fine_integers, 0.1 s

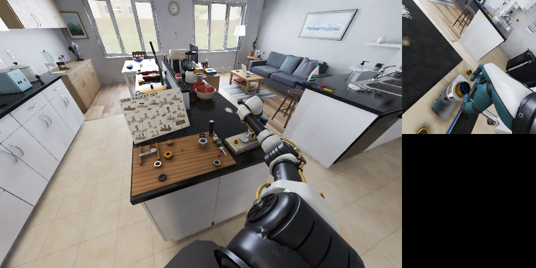R 341 -780 124, 0 0 -100, -7 -100 0, 23, tips 16 20 106, 16 74 108, 6 44 74, -10 40 66, -21 39 59. Base. Head -42 38. Camera 57 -65 624, 58 -52 -63, -67 -74 0
34116,-77982,12392,31379,-1100,-39,2322,1625,2049,10636,1643,7358,10801,599,4384,7389,-951,4025,6570,-2138,3863,5895,0,0,0,-7331,6709

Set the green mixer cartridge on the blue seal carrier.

34157,-77959,12394,31381,-1099,-35,2524,1725,1849,10936,1643,7658,11301,599,4384,7789,-951,4025,6575,-2128,3874,5938,3,6,2,-7327,6710
